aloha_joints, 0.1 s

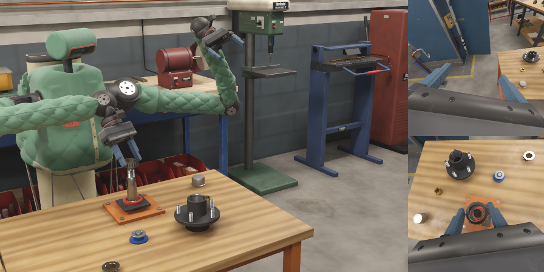R joints 100 42 -88 119 -111 79 66, 755 -62 997, 56 14 -82, 25 -97 0, 52. L joints 45 71 15 133 -112 98 11, 542 514 1278, 92 7 -39, -11 -91 -40, 110. Torso joints 500. Base. Camera 2041 -669 1515, -78 55 -30, 58 82 -2
[0.777, 1.244, 0.269, 2.314, -1.946, 1.708, 0.188, 1.00, 1.750, 0.725, -1.530, 2.080, -1.941, 1.371, 1.146, 0.48, 0.500, 0.000, 0.000, 0.000]

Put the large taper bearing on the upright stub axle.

[0.778, 1.244, 0.268, 2.314, -1.946, 1.708, 0.189, 1.00, 1.745, 0.725, -1.533, 2.081, -1.948, 1.369, 1.148, 0.43, 0.500, 0.000, 0.000, 0.000]
